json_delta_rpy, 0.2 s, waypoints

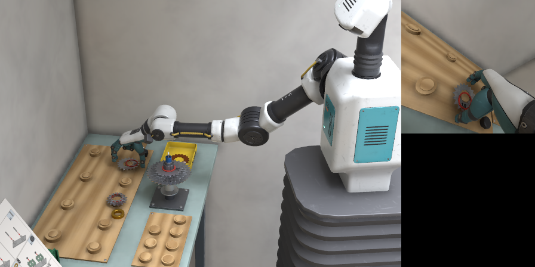R 611 -480 27, 12 -4 -99, 94 -31 13, 85, tips 15 -4 124, 24 96 125, 6 96 125, -10 40 66, -21 39 60. Base. Camera 495 1291 1208, -6 -85 -52, -100 7 0

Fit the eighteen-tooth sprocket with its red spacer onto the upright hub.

{"arm": {"position": {"x": -0.1, "y": -2.0, "z": -2.0}, "rotation": {"roll": -0.2, "pitch": 3.6, "yaw": -0.5}, "grip": 0.88, "thumb": {"thumb_x": 0.1, "thumb_y": 1.0, "thumb_z": 0.0}, "index": {"index_x": 0.0, "index_y": 0.3, "index_z": 0.0}, "middle": {"middle_x": -0.1, "middle_y": 0.3, "middle_z": 0.0}, "ring": {"ring_x": -0.1, "ring_y": 0.2, "ring_z": -0.3}, "little": {"little_x": 0.4, "little_y": 0.0, "little_z": -0.1}}, "base": {"forward": 0.2, "left": 0.0, "turn_left": 0.0}}
